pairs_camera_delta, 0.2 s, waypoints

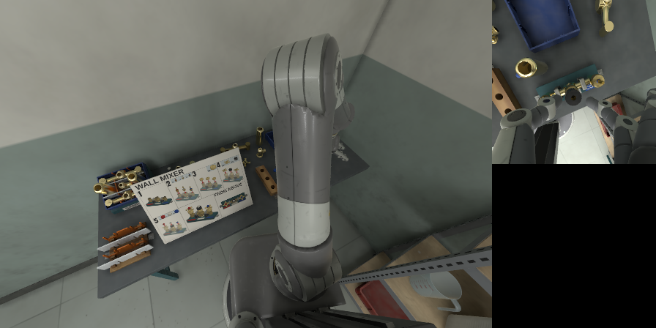R 329 -35 841, 10 46 88, 100 -7 -7, 42, tips 0 -34 176, 30 124 157, 0 32 178, -30 125 157. Camera 820, 0 -59 -80

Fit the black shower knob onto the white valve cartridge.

position x=+0 y=+0 z=+0 grip=-23 thumb thumb_x=+0 thumb_y=+13 thumb_z=+0 index index_x=+0 index_y=+0 index_z=+0 middle middle_x=+0 middle_y=-12 middle_z=+0 ring ring_x=+0 ring_y=+0 ring_z=+0
